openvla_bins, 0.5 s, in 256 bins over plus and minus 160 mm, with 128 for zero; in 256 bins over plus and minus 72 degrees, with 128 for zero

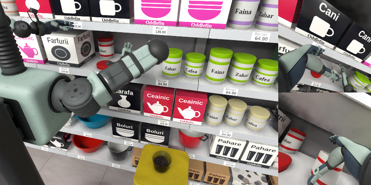R -95 -220 1059, -24 -1 97, 28 -96 6, 81, tips 13 -31 89, 17 110 90, 3 110 91, -11 111 88. L -336 -321 870, 97 8 21, 13 57 -81, 81, tips 13 10 103, 18 -89 104, 3 -89 105, -11 -90 102. Camera 1522, 0 -84 -55

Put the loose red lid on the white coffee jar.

91 131 147 121 144 74 255 128 128 128 128 128 128 128 128 128 128 128 128 128 128 128 128 128 128 255 128 128 128 128 128 128 128 128 128 128 128 128
